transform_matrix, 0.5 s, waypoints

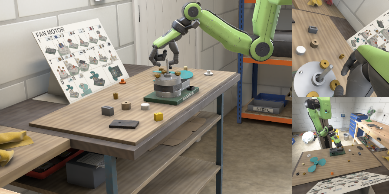R 475 -139 126, 1 0 -100, 100 6 1, 14, tips 17 27 106, 17 67 108, 7 43 74, -10 40 66. Base. Camera 607 1444 491, -4 -96 -29, -100 5 -4
matrix: -0.062 0.998 0.006 0.475 0.998 0.062 0.000 -0.139 0.000 0.006 -1.000 0.126; gripper: 0.014; thumb: 0.017 0.027 0.106; index: 0.017 0.067 0.108; middle: 0.007 0.043 0.074; ring: -0.010 0.040 0.066
base: 0.000 0.000 0.000

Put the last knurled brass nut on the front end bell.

matrix: 0.009 1.000 0.002 0.497 0.999 -0.009 -0.042 -0.173 -0.041 0.002 -0.999 0.183; gripper: 0.021; thumb: 0.016 0.022 0.106; index: 0.016 0.072 0.108; middle: 0.007 0.043 0.073; ring: -0.010 0.040 0.067
